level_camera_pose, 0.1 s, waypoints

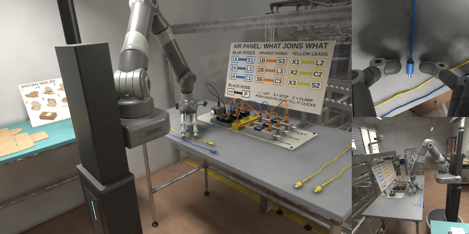R 31 513 1268, 0 100 -2, -4 -2 -100, 30, tips 0 -28 158, 30 123 158, 0 25 160, -30 124 157. Base. Camera 521, -3 32 95, 100 8 0
R508628567500600498496498400030t500500500i500500500m500500500r500500500 B500500500

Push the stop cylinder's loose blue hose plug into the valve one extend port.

R508629567500600498495498400030i500503497m500499500
